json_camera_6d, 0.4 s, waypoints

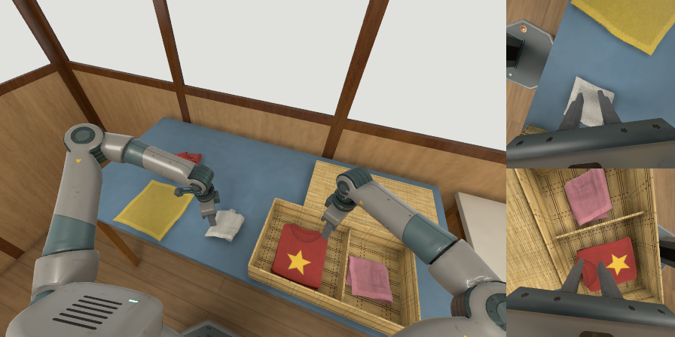R 262 217 791, -2 69 72, -72 49 -50, 36. L -163 200 917, 1 66 75, -23 -73 64, 36. Base. Camera 1658, 1 -69 -72
{"right": {"position": [0.262, 0.217, 0.791], "rotation": [0.699, 0.524, -0.487, -0.715, 0.493, -0.496], "gripper": 0.036}, "left": {"position": [-0.163, 0.200, 0.917], "rotation": [-0.972, 0.185, -0.142, -0.233, -0.732, 0.641], "gripper": 0.036}, "base": [0.000, 0.000, 0.000]}

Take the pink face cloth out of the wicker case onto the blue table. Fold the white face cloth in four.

{"right": {"position": [0.341, 0.255, 0.768], "rotation": [0.870, 0.365, -0.332, -0.494, 0.624, -0.606], "gripper": 0.039}, "left": {"position": [-0.160, 0.200, 0.931], "rotation": [-0.974, -0.166, 0.153, 0.225, -0.714, 0.663], "gripper": 0.039}, "base": [0.000, 0.000, 0.000]}
